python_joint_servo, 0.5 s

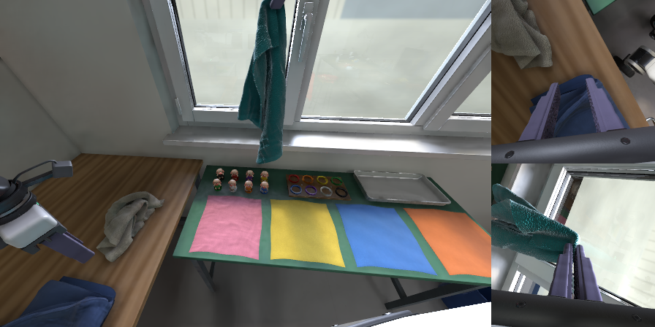R joints 124 36 -74 87 77 -88 -47, 594 -175 1398, 81 10 -58, 57 8 82, 4. L joints 108 73 -108 121 94 -87 7, 373 324 972, 0 0 -100, -65 -76 0, 40. Torso joints 394. Base. Head -12 42. Camera 152 -18 1369, 73 -15 -67, -21 -98 0
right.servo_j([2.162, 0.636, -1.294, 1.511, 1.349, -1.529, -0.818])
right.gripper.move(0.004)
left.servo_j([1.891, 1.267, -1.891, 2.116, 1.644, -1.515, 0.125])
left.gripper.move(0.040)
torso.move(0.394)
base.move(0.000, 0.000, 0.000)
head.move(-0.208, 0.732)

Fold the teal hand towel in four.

right.servo_j([2.164, 0.632, -1.295, 1.510, 1.348, -1.532, -0.811])
right.gripper.move(0.001)
left.servo_j([1.891, 1.275, -1.891, 2.120, 1.642, -1.515, 0.122])
base.move(-0.007, 0.000, -0.119)
head.move(-0.206, 0.731)
